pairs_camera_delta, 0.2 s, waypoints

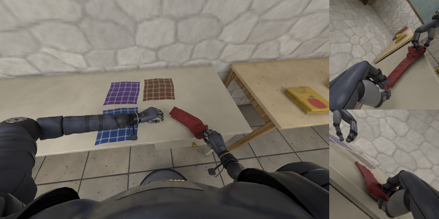R 235 162 658, -21 -7 98, -24 -96 -12, 10, tips 15 36 123, 21 61 125, 4 61 125, -13 57 121, -28 60 109. L -29 63 663, 48 31 82, -77 60 23, 8, tips 15 -35 124, 21 -58 125, 4 -59 126, -12 -59 122, -28 -61 109. Base. Head -5 55. Camera 1454, 0 -57 -82

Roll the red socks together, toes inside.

R: position x=-1 y=-5 z=-9 rotation rx=-8.0 ry=+1.6 rz=-3.0 grip=-3 thumb thumb_x=+0 thumb_y=+2 thumb_z=+0 index index_x=+0 index_y=-2 index_z=+0 middle middle_x=+0 middle_y=+0 middle_z=+0 ring ring_x=+0 ring_y=+0 ring_z=+0 little little_x=+0 little_y=-1 little_z=+0 | L: position x=+0 y=+0 z=+0 grip=+1 thumb thumb_x=+0 thumb_y=+0 thumb_z=+0 index index_x=+0 index_y=+0 index_z=+0 middle middle_x=+0 middle_y=+0 middle_z=+0 ring ring_x=+0 ring_y=+0 ring_z=+0 little little_x=-1 little_y=-1 little_z=+0 | base forward=+0 left=+0 turn_left=+0.0
